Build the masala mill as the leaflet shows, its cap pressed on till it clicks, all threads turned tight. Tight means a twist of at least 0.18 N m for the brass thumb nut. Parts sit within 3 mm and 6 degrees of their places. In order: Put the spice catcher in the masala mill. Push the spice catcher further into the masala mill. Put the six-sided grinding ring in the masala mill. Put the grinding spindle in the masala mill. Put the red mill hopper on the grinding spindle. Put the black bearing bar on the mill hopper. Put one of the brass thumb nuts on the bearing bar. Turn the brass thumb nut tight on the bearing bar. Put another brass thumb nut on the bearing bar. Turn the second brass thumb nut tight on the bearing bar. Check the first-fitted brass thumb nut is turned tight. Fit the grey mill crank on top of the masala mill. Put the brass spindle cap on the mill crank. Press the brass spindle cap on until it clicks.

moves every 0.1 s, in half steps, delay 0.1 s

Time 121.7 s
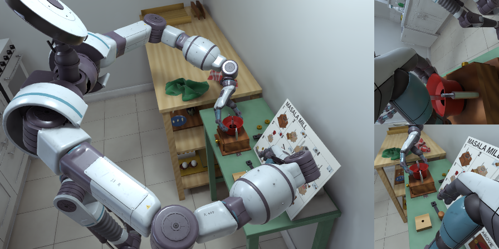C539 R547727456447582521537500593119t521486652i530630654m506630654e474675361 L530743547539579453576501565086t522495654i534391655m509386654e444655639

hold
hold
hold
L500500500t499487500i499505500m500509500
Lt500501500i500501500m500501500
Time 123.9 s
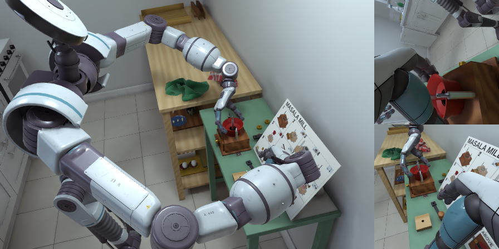C539 R547727456447582521537500593119t521486652i530630654m506630654e474675361 L530745547539579453576501565107t522506654i534378655m509379655e444656639

L483464522
L486474517e484482512
hold
hold
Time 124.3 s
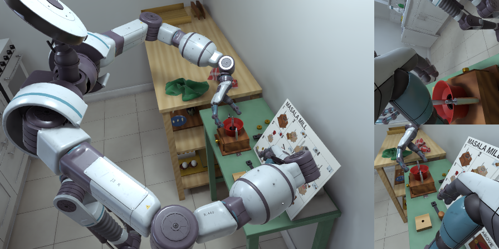C539 R547727456447582521537500593119t521486652i530630654m506630654e474675361 L527738551540579453576501565107t522506654i534378655m509379655e439652642

hold
hold
L490480512t500498500i500502500m500503500
L480460523t500494500i500505500m500507500
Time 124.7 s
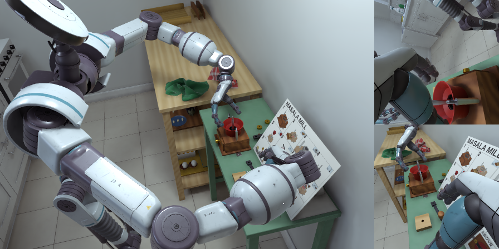C539 R547727456447582521537500593119t521486652i530630654m506630654e474675361 L527738551539579453576501565107t522506654i534378655m509379655e439652642

L480446531500498500500t500491500i500508500m500510500
L487448527501496503500t500490500i500509500m500510500
L514464515505486510500t499490500i500509500m500510500
L544482499508478515500t499490500i500510500m500511500
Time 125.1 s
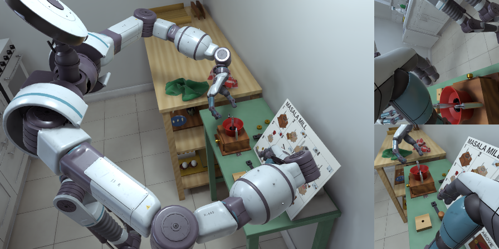C539 R547727456447582521537500593119t521486652i530630654m506630654e474676361 L523729557540579454575501567088t522496654i534387655m509389655e432648645

L564494489507472517500t500491500i500509500m500511500e548494479
L569498486509472518500t500492500i500510500m500511500e551492476
L567500487510472516500t500492500i500510500m500511500e552494474
L562504490508472515500t500491500i500510500m500511500e550498474
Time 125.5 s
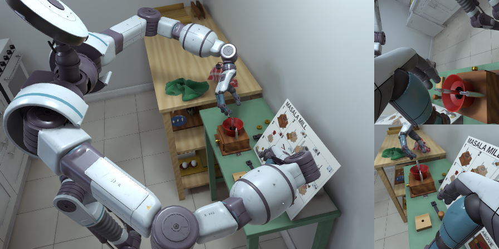C539 R547727456447582521537500593119t521486652i530630654m506630654e474676361 L534727556537586466562505579064t521485654i534399655m509403655e440647642

L559512493507472517500t500491500i500510500m500505500
L559516493505470516500t500490500m500504500
L561520492505470516500t500499499i500503499
L558528495503472518500t501491498i499507498m500507498
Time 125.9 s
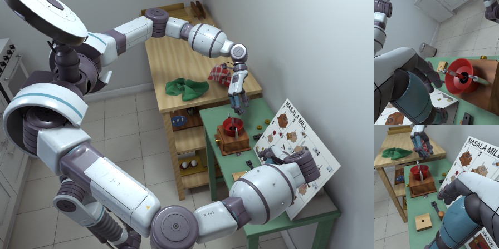C539 R547727456447582521537500593119t521486652i530630654m506630654e474676361 L546729555532592477544507589042t521474654i534412655m509412655e450647636

L556534496503472518500t500498500i500502500m500501500e546508466
L552538500501472517500t500495500i500502500m500502500e542508465
L551540499501472517500t501489498i500505499m500504499e540512464
L548544500501472517500t500501500i500499500m500498500e540518464
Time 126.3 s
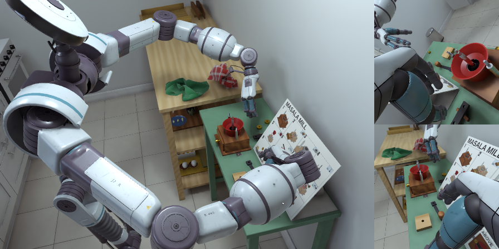C539 R547727456447582521537500593119t521486652i530630654m506630654e474675361 L558736554523596484525510596033t522469653i534415654m509416654e460649629

L548550500501472517500e541522463
L552546502501472517500
L552542502499472516500
L548544500501472517500
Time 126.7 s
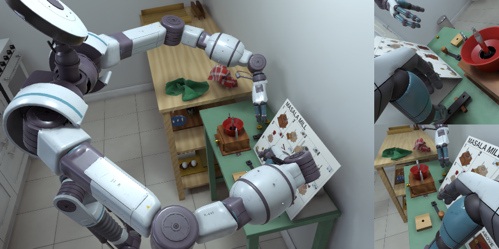C539 R547727456447582521537500593119t521486652i530630654m506630654e474675361 L567745554512598487504512599034t522469653i534415654m509414654e469654621

L544542501501474517500
L540534500500478513500
L523522501500486506500
L508510500
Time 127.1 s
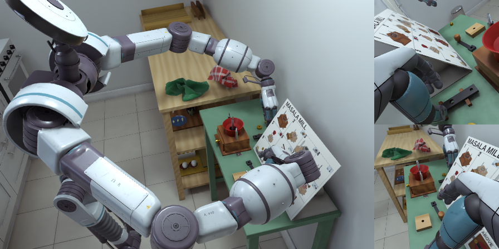C539 R547727456447582521537500593119t521486652i530630654m506630654e474675361 L576753555502599488485512598035t522470653i534415654m509414654e476659612

Le502490501
hold
hold
L494518494
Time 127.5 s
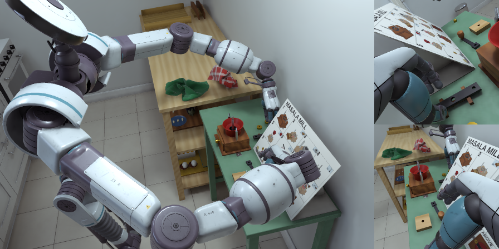C539 R547727456447582521537500593119t521486652i530630654m506630654e474675361 L577754555502599489482512598035t522470653i534415654m509414654e477659611

L487538488
L481554481
L483554482
L488550486
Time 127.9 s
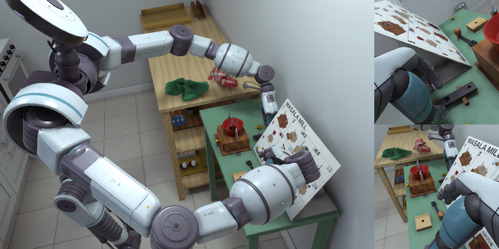C539 R547727456447582521537500593119t521486652i530630654m506630654e474676361 L575761553502599489482511598035t522470653i534415654m509414654e477662610

L496542492
L499526496
hold
L500500500
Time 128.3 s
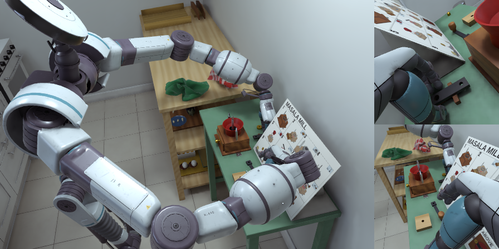C539 R547727456447582521537500593119t521486652i530630654m506630654e474675361 L574769550502599489482511598035t522470653i534415654m509414654e477668608

hold
Lt500499500i500501500m500501500
L502500501t500495500i500505500m500505500
Lt500492500i500508500m500508500
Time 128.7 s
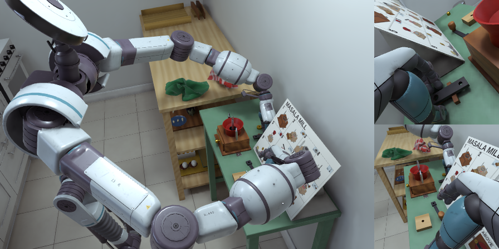C539 R547727456447582521537500593119t521486652i530630654m506630654e474675361 L573769551502599489482511598035t522470653i534415654m509414654e477668608

L503498499i500503500
Lt500494499i500502499m500502499
Lt500501500i500501500m500501500
Li500504500m500504500
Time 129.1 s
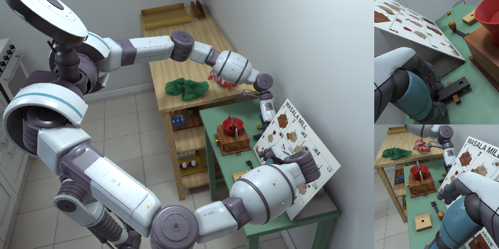C539 R547727456447582521537500593119t521486652i530630654m506630654e474675361 L574769550502599489482511598021t522463653i534420654m509421654e477668608

hold
Lt500498500i500501500m500501500
Lt501487497i499503499m499503498
L499498502500498500500t502477493i499508497m499508496
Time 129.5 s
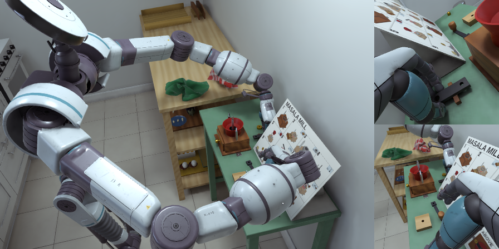C539 R547727456447582521537500593119t521486652i530630654m506630654e474675361 L574769550502599489482511598020t522464653i534423654m509424654e477668608

L494478500500492500500t502474491i498511496m499511495
L487454500500484500500t502477492
L473434500500466500500t502476492i498512496m499512495
L459430498500452500500e444420579
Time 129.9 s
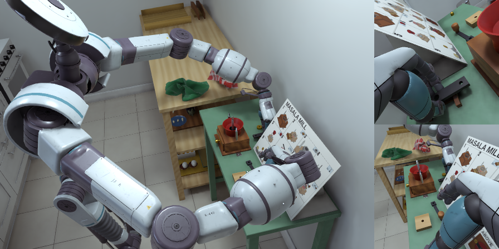C539 R548727456447582521537500593119t521486652i530630654m506630654e474675361 L573765550502599489477511597016t522460652i533423654m509424654e474664612

L455432496500448500500e446410571
L459436496498450499500
L466450496498458499500
L472460495498468499500e478434523
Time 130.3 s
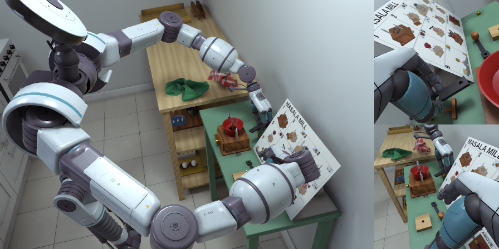C539 R547727456447582521537500593119t521486652i530630654m506630654e474675361 L565751550506599491446511583016t522460653i533423654m508424654e464647626

L480466498500474500500e488442511
L482472498499476502500e494440505
L484472499499478502500e504430495
L482472498499478502500e502430492
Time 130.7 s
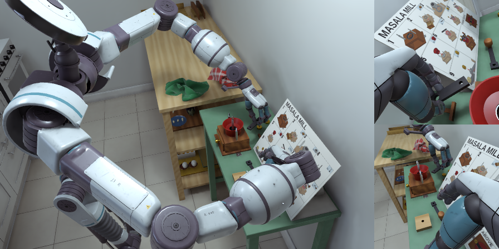C539 R547727456447582521537500593119t521486652i530630654m506630654e474675361 L560744549508599492430511570016t522460653i533423654m508424654e461634629

L482470497500480500500e497446497
L481474494500482500500e484478510
L480482496501482503500e474516523
L487474500500480500500e463534530
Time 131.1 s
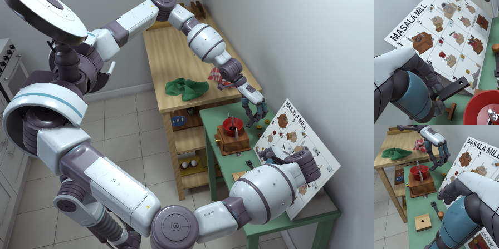C539 R547727456447582521537500593119t521486652i530630654m506630654e474676361 L556740549508599493421511560016t522460653i533423654m508424654e460624629

L487474500500480500500
L482472498500476500500
L464462493500462500500
L450452493500448500500
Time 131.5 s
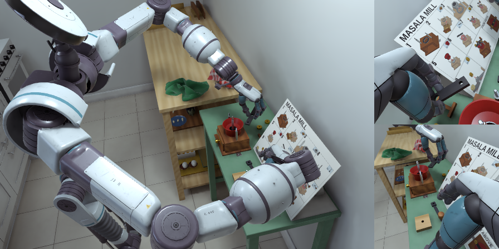C539 R547727456447582521537500593119t521486652i530630654m506630654e474675361 L553734549509599494413510547016t522460653i533423654m508424654e453630635

L440454492500442500500e466520521
L432468489500442500500e485512508
L424486487502442501500e499514502
L428500488502448501500e513514493
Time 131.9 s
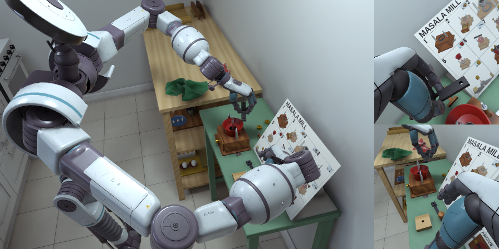C539 R547727456447582521537500593119t521486652i530630654m506630654e474675361 L542726547510599498401510511016t522460653i533423654m508424654e446635639

L446516492502462501500e520514489
L468522494502478501500e518512489
L484518497e513506492
hold
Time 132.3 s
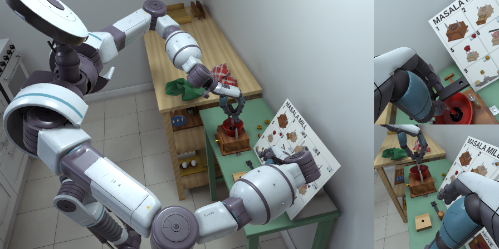C539 R547727456447582521537500593119t521486652i530630654m506630654e474676361 L531728546511599501402511483016t522460653i533423654m508424654e448638638

Lt501476492
hold
hold
L502500501499502504500
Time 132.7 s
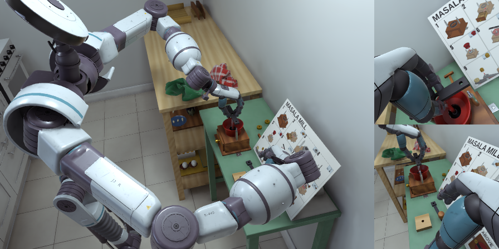C539 R547727456447582521537500593119t521486652i530630654m506630654e474675360 L530728546510599501402510483016t521460653i533423654m508424654e449638638

L504502499498504506500
L504506501499504504500
L502516501
L500524500
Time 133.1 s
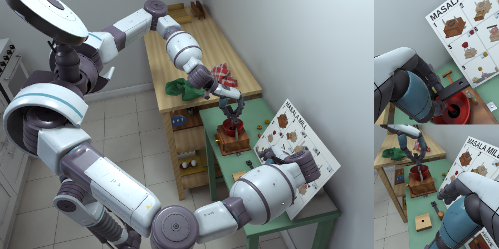C539 R547727456447582521537500593119t521486652i530630654m506630654e474676360 L531729546508600500401508485016t521460653i533424654m508424654e449638638

L500526500
L498526499
L500522500
L500522500
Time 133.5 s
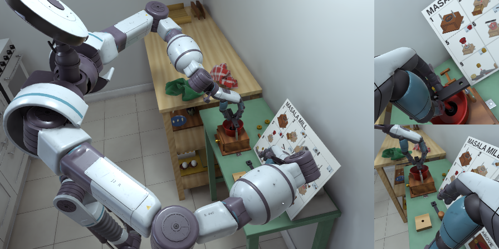C539 R547727456447582521537500593119t521486652i530630654m506630654e474676361 L531734546507600501401507485016t521460653i533424654m508424654e449640637

L500524500
L497526501e506506495
L500524500t501477492m500511496
L500514500
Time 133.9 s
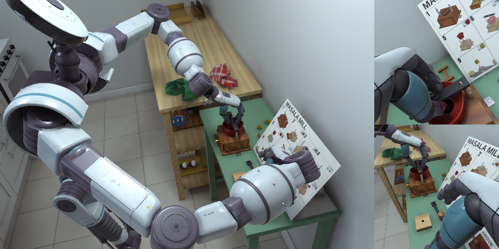C539 R547727456447582521537500593119t521486652i530630654m506630654e474676361 L530739546507600501401507485016t521460653i533424654m508424654e451642636

hold
hold
hold
L500500500t500488497i500506499m500505498
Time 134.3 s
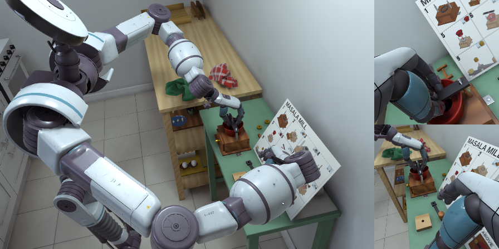C539 R547727456447582521537500593119t521486652i530630654m506630654e474675361 L531741546508600500401508485016t521460653i533424654m509424654e451643636

Lt500501500i500501500m500501500
Li500499500m500499500
hold
Lt500499500i500499500m500499500
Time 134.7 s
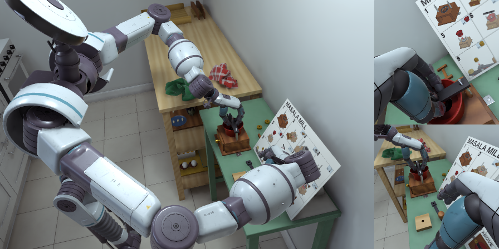C539 R547727456447582521537500593119t521486652i530630654m506630654e474675361 L531741546508600500401508485020t521463653i533423654m509423654e451643636

Lt500500499i500498500m500499500
Lt500504500i500495500m500495500
Lt500505500i500495500m500494500
hold
hold
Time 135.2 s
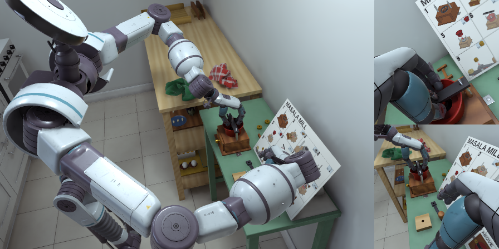C539 R547727456447582521537500593119t521486652i530630654m506630654e474675361 L531741546508600500401508485029t521467653i533417654m509417654e451643636

hold
hold
L500490500
L498472499
L498458499
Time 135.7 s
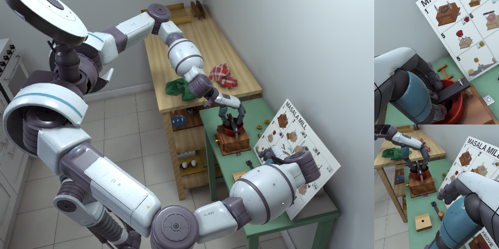C539 R547727456447582521537500593119t521486652i530630654m506630654e474675361 L531740546508600500401508485031t521468653i533417654m509416654e451643636

L496456501
L497466501
hold
L500496500
